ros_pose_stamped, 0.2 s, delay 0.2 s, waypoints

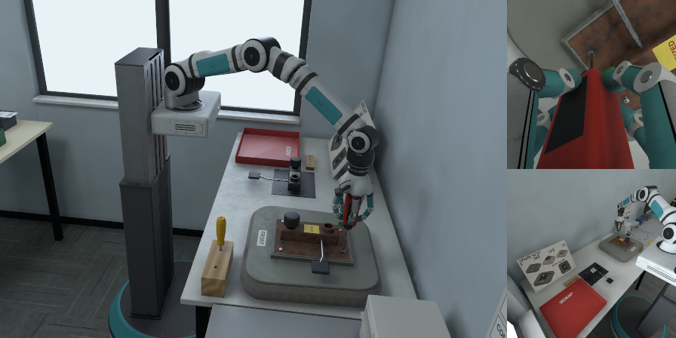R 650 -366 225, 0 -2 -100, 2 100 -2, 39, tips 0 -28 146, 26 -7 145, 14 23 145, -14 23 145, -25 -7 146. Base. Camera 403 -1528 948, -4 89 -45, 100 8 5
pose: {position: {x: 0.6497, y: -0.3663, z: 0.2247}, orientation: {x: -0.010, y: -1.000, z: 0.009, w: 0.002}}
gripper: {position: 0.0386}
thumb: {thumb_x: 0.0000, thumb_y: -0.0283, thumb_z: 0.1459}
index: {index_x: 0.0256, index_y: -0.0072, index_z: 0.1455}
middle: {middle_x: 0.0141, middle_y: 0.0228, middle_z: 0.1448}
ring: {ring_x: -0.0144, ring_y: 0.0226, ring_z: 0.1453}
little: {little_x: -0.0253, little_y: -0.0072, little_z: 0.1456}
base: {forward: 0.0000, left: 0.0000, turn_left: 0.000}

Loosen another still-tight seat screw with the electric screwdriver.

pose: {position: {x: 0.6432, y: -0.3663, z: 0.2533}, orientation: {x: -0.010, y: -1.000, z: 0.007, w: -0.004}}
gripper: {position: 0.0244}
thumb: {thumb_x: 0.0000, thumb_y: 0.0037, thumb_z: 0.1265}
index: {index_x: -0.0143, index_y: 0.0041, index_z: 0.1157}
middle: {middle_x: -0.0070, middle_y: -0.0108, middle_z: 0.1170}
ring: {ring_x: 0.0079, ring_y: -0.0109, ring_z: 0.1165}
little: {little_x: 0.0138, little_y: 0.0043, little_z: 0.1165}
base: {forward: 0.0002, left: 0.0003, turn_left: 0.000}
